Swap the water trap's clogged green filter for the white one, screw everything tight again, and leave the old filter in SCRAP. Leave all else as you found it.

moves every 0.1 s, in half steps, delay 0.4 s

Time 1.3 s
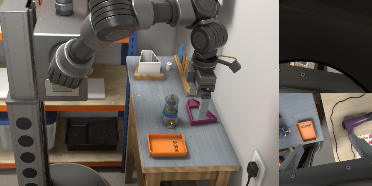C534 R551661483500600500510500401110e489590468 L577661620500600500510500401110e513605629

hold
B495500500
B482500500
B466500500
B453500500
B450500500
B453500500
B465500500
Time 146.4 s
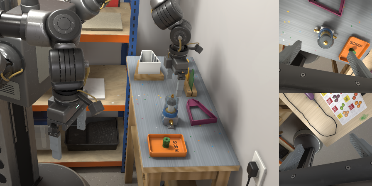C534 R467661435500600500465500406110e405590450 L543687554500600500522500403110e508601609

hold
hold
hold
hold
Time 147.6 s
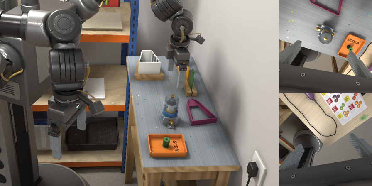C534 R467661435500600500465500406110e405590450 L543682554500600500522500403110e507599608

done
